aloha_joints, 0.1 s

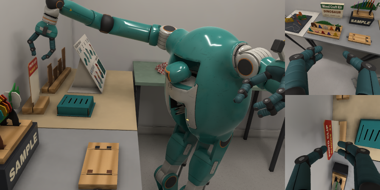R joints 91 64 -54 66 -107 96 45, 624 -390 259, 30 -15 -94, -85 41 -34, 26, tips 0 -22 145, 12 21 146, -12 21 146. L joints 1 69 60 124 -91 94 -87, 357 466 319, 75 -15 -64, -27 -96 -8, 53, tips 0 36 145, 12 -34 147, -12 -34 146. Torso joints 478. Base. Camera 865 756 528, -54 -76 -37, -83 55 7
[0.015, 1.198, 1.048, 2.168, -1.585, 1.642, -1.526, 0.42, 0.000, 0.036, 0.145, 0.012, -0.034, 0.147, -0.012, -0.034, 0.146, 1.586, 1.110, -0.937, 1.156, -1.860, 1.675, 0.792, 0.21, 0.000, -0.022, 0.145, 0.012, 0.021, 0.146, -0.012, 0.021, 0.146, 0.478, 0.000, 0.000, 0.000]

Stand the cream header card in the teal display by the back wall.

[0.016, 1.198, 1.048, 2.168, -1.585, 1.642, -1.526, 0.42, 0.000, 0.036, 0.145, 0.012, -0.034, 0.147, -0.012, -0.034, 0.146, 1.586, 1.102, -0.941, 1.135, -1.865, 1.666, 0.781, 0.22, 0.000, -0.023, 0.145, 0.012, 0.022, 0.146, -0.012, 0.021, 0.146, 0.478, 0.000, 0.000, 0.000]
